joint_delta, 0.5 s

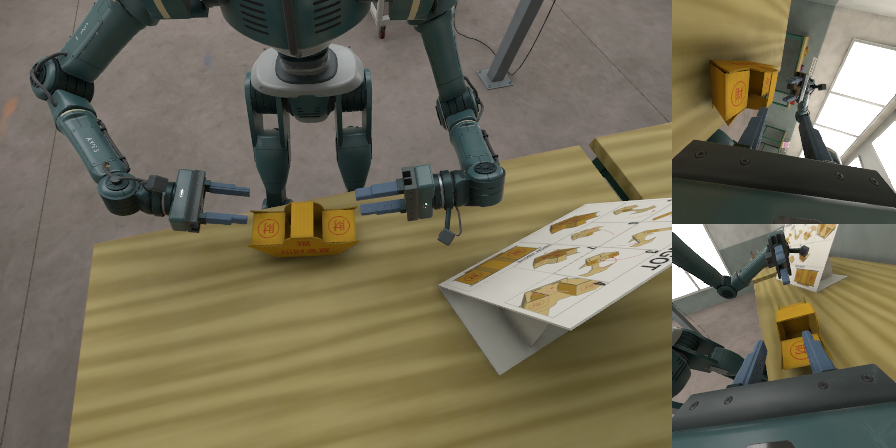R joints 29 57 -48 105 -48 54 -83, 390 -112 923, -3 96 -28, 100 2 -3, 51. L joints 11 26 -3 104 103 -86 23, 408 124 955, 1 -98 -21, 0 -21 98, 45. Torso joints 398. Base. Camera 723 73 1469, -46 -1 -89, 2 100 -2

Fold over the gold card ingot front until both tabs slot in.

R521528530479536553504519 L508546550494557459513525 B500500500
